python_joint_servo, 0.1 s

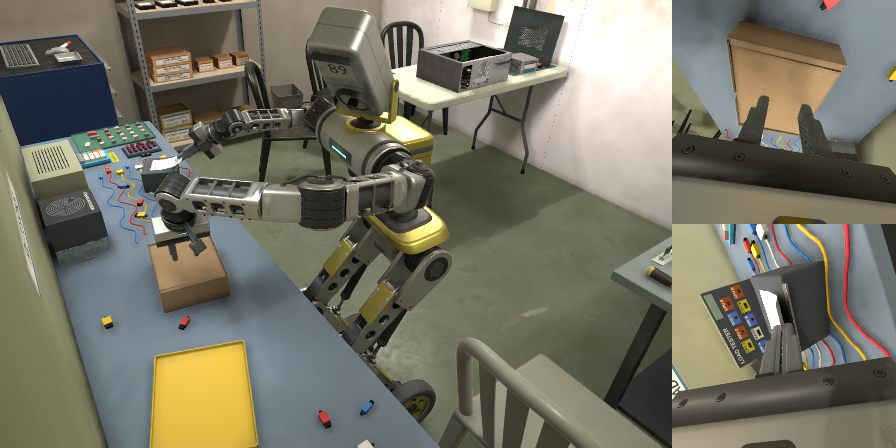R joints 135 121 -132 121 -137 47 -57, 413 -525 95, 81 -26 -53, -50 16 -85, 0. L joints 107 23 -107 70 -55 72 -52, 534 55 137, -3 -36 -93, 100 -7 0, 36. Torso joints 270. Base. Camera 654 999 815, -39 -73 -56, -89 46 1
right.servo_j([2.348, 2.119, -2.300, 2.115, -2.399, 0.820, -0.993])
right.gripper.move(0.000)
left.servo_j([1.866, 0.393, -1.876, 1.229, -0.961, 1.258, -0.916])
left.gripper.move(0.036)
torso.move(0.270)
base.move(0.000, 0.000, 0.000)

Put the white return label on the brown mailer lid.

right.servo_j([2.352, 2.074, -2.171, 2.146, -2.276, 0.948, -1.035])
left.servo_j([1.864, 0.394, -1.877, 1.230, -0.962, 1.257, -0.917])
